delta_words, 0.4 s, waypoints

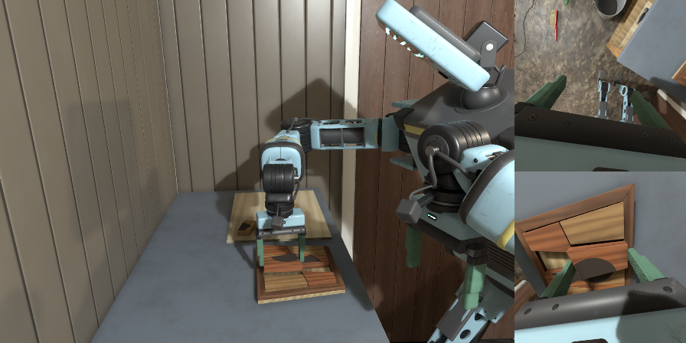R 39 484 868, 0 100 0, -99 0 -12, 90. L 268 342 533, 0 100 0, -29 0 96, 110. Base. Camera 545, -1 28 96, 100 4 0

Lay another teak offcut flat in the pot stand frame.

R left 1 down 4 cw 1 close 10 L right 0 B500500500
